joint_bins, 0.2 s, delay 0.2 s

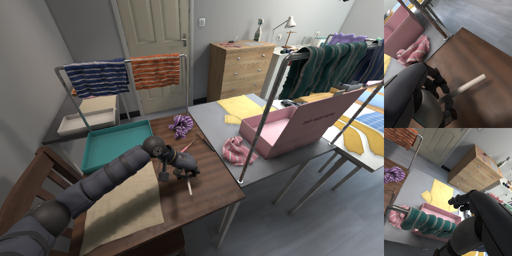R joints 157 54 -103 73 -77 106 -161, 433 -389 1390, 0 0 -100, 100 0 0, 96, tips 15 -12 123, 21 106 124, 4 106 125, -13 107 122, -28 104 102. L joints 52 19 -63 94 69 -68 -25, 478 -49 820, 0 0 -100, -8 100 0, 2, tips 18 -34 106, 19 -58 108, 6 -44 64, -10 -42 57, -21 -41 52. Torso joints 649. Base. Head -9 40. Camera 135 -14 1371, 76 -12 -64, -16 -99 0

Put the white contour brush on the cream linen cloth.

128 128 128 128 128 128 128 255 128 128 128 128 128 128 128 128 128 128 128 128 128 128 128 122 139 131 146 112 130 159 1 128 128 128 128 128 128 128 128 128 128 128 128 128 128 128 128 128 128 128 128 128
